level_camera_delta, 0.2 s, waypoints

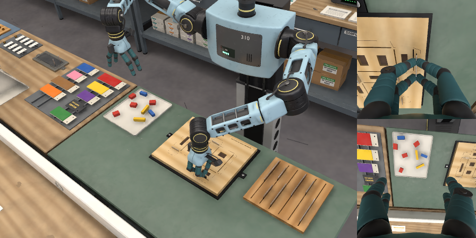R -307 829 1236, 0 100 0, 81 0 -58, 112, tips 19 -66 131, 19 66 131, -19 66 131, -19 -66 131. L -31 1062 857, -6 100 5, -65 0 -76, 0, tips 18 5 130, 19 -6 131, -19 -6 130, -19 5 130. Base. Camera 1124, -7 68 73, 99 10 0

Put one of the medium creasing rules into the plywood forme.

R500500500500500500500 L502504502500500500501t500479487i500533476m500530477r500469477
